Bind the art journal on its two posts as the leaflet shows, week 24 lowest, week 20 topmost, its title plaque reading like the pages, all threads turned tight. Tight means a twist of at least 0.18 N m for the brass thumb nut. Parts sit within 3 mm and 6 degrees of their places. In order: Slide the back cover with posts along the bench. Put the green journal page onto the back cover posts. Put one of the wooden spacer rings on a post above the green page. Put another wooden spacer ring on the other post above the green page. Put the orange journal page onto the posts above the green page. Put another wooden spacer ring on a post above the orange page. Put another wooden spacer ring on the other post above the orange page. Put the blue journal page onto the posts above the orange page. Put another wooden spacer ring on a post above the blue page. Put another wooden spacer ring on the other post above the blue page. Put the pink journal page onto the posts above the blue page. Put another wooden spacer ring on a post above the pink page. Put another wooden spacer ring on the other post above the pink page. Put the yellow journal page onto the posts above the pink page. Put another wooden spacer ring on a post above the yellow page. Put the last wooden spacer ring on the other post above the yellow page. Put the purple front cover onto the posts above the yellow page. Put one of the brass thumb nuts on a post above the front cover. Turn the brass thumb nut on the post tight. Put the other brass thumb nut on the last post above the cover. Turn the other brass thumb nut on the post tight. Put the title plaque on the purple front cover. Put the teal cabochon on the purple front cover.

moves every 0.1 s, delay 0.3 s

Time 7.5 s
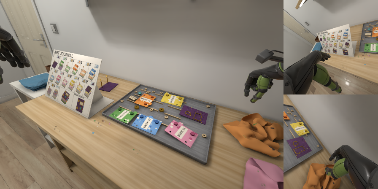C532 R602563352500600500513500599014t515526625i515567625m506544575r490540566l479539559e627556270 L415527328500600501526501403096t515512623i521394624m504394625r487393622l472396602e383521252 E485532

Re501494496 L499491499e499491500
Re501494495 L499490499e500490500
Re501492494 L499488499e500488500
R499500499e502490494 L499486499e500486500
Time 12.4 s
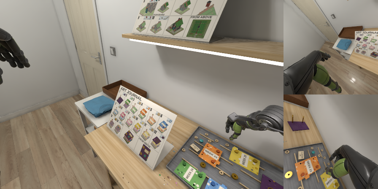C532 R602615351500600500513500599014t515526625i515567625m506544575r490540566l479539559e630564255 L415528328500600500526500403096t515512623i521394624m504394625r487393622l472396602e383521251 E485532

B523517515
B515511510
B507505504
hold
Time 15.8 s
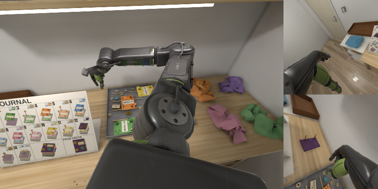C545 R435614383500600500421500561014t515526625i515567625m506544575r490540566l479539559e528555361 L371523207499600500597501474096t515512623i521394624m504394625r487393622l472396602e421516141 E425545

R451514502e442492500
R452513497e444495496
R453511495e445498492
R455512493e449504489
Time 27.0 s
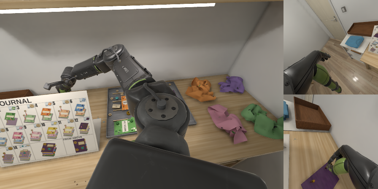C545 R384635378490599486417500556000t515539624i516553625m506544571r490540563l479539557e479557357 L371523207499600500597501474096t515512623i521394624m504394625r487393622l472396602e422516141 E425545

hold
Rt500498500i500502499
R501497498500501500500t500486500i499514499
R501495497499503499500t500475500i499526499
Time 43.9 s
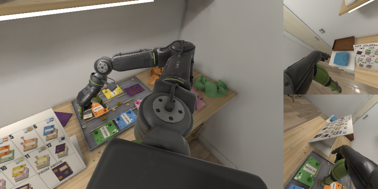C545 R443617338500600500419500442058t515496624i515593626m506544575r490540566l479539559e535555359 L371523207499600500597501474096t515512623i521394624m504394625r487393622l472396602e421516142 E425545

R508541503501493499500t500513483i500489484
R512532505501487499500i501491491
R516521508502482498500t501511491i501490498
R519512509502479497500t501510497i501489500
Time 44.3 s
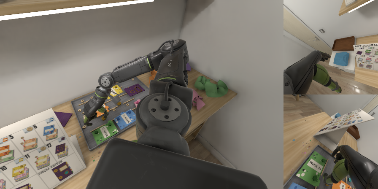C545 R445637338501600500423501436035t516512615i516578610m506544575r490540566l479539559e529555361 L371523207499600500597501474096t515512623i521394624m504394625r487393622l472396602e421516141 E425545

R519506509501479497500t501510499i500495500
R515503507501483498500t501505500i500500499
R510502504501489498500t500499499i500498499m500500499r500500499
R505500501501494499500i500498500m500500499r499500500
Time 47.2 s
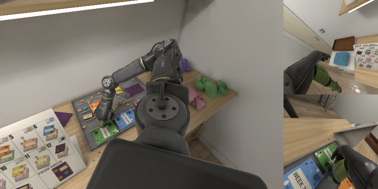C545 R455645344505600504453506412011t517529607i518566608m506543574r490540566l478539560e524556362 L371523207499600500597501474096t515512623i521394624m504394625r487393622l472396602e421516141 E425545

R500510499
R500507499
hold
hold
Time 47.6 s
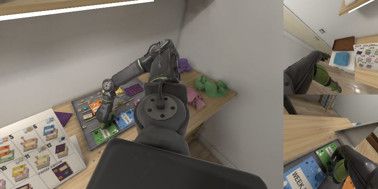C545 R455650344506600505453507412011t517529607i518566608m506543574r490540566l478539560e520556363 L371523207499600500597501474096t515512623i521394624m504394625r487393622l472396602e421516141 E425545

hold
R500500499
R500501500
R500502500
R501499499
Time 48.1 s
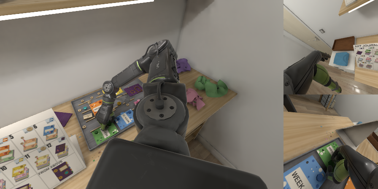C545 R454652344506600505453507412011t517529607i518566608m506543574r490540566l478539560e519557363 L371523207499600500597501474096t515512623i521394624m504394625r487393622l472396602e421516141 E425545

R501498499
hold
hold
Ri499500500
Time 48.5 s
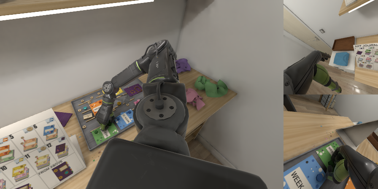C545 R454652344506600505453507412011t517529607i518566608m506543574r490540566l478539560e519557363 L371523207499600500597501474096t515512623i521394624m504394625r487393622l472396602e421516141 E425545

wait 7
R502499499501499503500
R503499499503499507500
R503499499503499507500
R502499499502499506500
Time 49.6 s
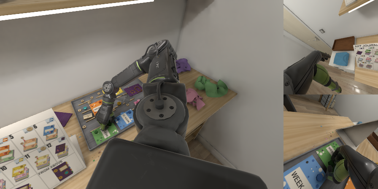C545 R454652344505600505453507412011t517529607i517566608m506543574r490540566l478539560e520557363 L371523207499600500597501474096t515512623i521394624m504394625r487393622l472396602e421516141 E425545

hold
hold
hold
Rt501505500i501495500
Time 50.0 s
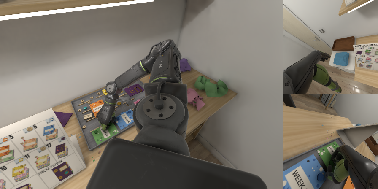C545 R455652344496600508454505411011t517529607i517566608m506543574r490540566l478539560e523556362 L371522207499600500597501474096t515512623i521394624m504394625r487393622l472396602e421516141 E425545

Rt500505500
hold
Rt500499500i500498500
Rt500499499i500498499m500500499r500500499l501500499
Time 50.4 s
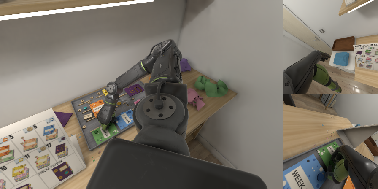C545 R455652344496600508454505411006t518532607i518562608m506543574r490540566l478539560e524556362 L371523207500600500597500474096t515512623i521394624m504394625r487393622l472396602e421516141 E425545

Rm500500497r500500497l501500497
Rt500502499i500497499
Rm500500497r500500497
R501499499m500500497r500501498l500501498
Rr500501498
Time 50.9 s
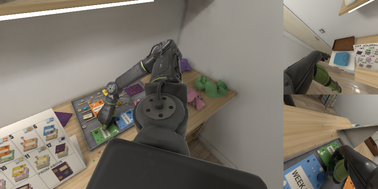C545 R455652344496600508454505411007t517531606i518561607m506543572r490540564l479539558e524556362 L371523207499600500597501474096t515512623i521394624m504394625r487393622l472396602e421516141 E425545

hold
hold
hold
hold
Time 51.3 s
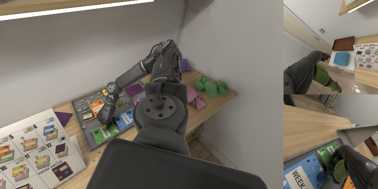C545 R455652344496600508454505411005t517532606i518561608m506543569r490541561l478540556e524556362 L371523207499600500597501474096t515512623i521394624m504394625r487393622l472396602e421516141 E425545

R501500499
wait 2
R501493499t501504498i501496498
R501486499t501508497i501493497m500501498r500501498l500500498
R500479499t501509496i502491496m500500497r500500497
R499475499t501509496i502490495m500500497r500501497
R493475501500502500500m500500497r500501497l501501498
R484477504500505500500t501510496
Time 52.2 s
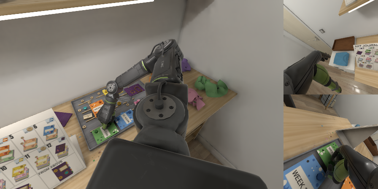C545 R455649344496600508454505411005t518532606i518561608m506544568r490541560l478540555e527555362 L371523207500600500597500474096t515512623i521394624m504394625r487393622l472396602e421516141 E425545

R472481509499509500500m500501498l500501498
R461484514498513500500r500501499
R453486516497515500500
R449487517498516500500
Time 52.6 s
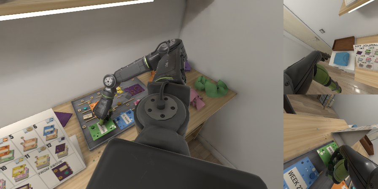C545 R450639346496600508450505414005t518532606i518560608m506544564r490542557l479541552e526555362 L371522207499600500597501474096t515512623i521394624m504394625r487393622l472396602e421516142 E425545

R448489518498516500500
R448491518498517501500e459498501
R449495518499517500500e455498499
R448497518499517500500e453501496
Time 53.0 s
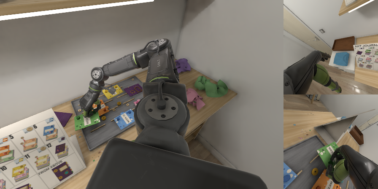C545 R429634353498600505432502427005t518532607i518560608m506545563r490543556l478541551e511556363 L371523207499600500597500474096t515512623i521394624m504394625r487393622l472396602e421516141 E425545

R449500518499516500500e455505492
R452500517499515500500e456506489
R460503514499513500500e459507488
R469505511500511500500
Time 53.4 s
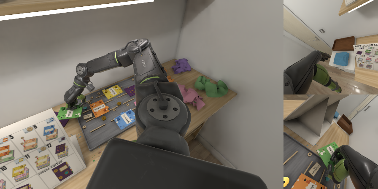C545 R407632361500600502416501446005t518532607i518560608m506545563r490543556l478541551e492556362 L371522207500600500597500474096t515512623i521394624m504394625r487393622l472396602e422516141 E425545

R480504507501507500500
R489502504501504500500
R496501501
R499499500500501501500
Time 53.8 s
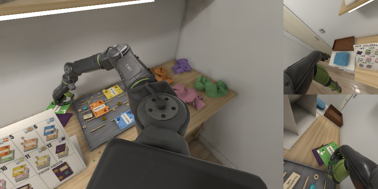C545 R391634366501600500408501462005t518532607i518560608m506545563r490543556l478541551e478559357 L371523207500600500597500474096t515512623i521394624m504394625r487393622l472396602e422516141 E425545

hold
hold
hold
hold
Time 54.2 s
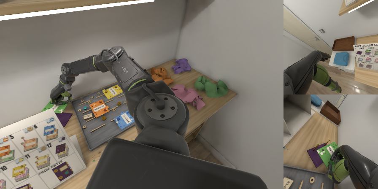C545 R388635367500600500407500464005t518532607i518560608m506545563r490543556l478541551e477560356 L372523207499600500597501474096t515512623i521394624m504394625r487393622l472396602e422516141 E425545

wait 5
R501497499
hold
hold
hold
R500497495501500501500
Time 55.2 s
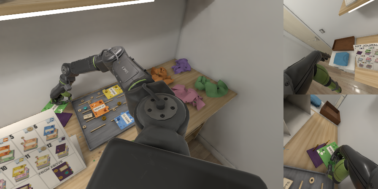C545 R388635367500600500407500464005t518532607i518560608m506545563r490543556l478541551e477560356 L371523207499600500597501474096t515512623i521394624m504394625r487393622l472396602e422516141 E425545

R500496492501500502500
R500497489500500503500
R500500488500500502500
R499502487
R498502488
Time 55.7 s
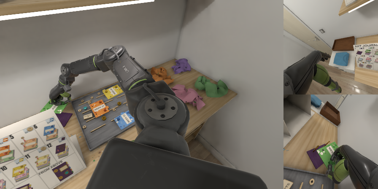C545 R388634365498600501407499464005t518532607i518560608m506545563r490543556l478541551e479559357 L371523207500600500597501474096t515512623i521394624m504394625r487393622l472396602e422516141 E425545

R499502490
R500500493
R501499496
hold
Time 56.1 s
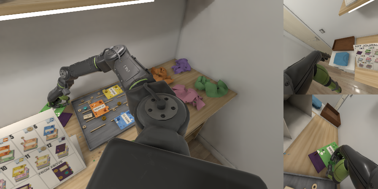C545 R387636360497600501407498464005t518532607i518560608m506545563r490543556l478541551e478559357 L371523207499600500597501474096t515512623i521394624m504394625r487393622l472396602e422516141 E425545

hold
hold
hold
R501499499
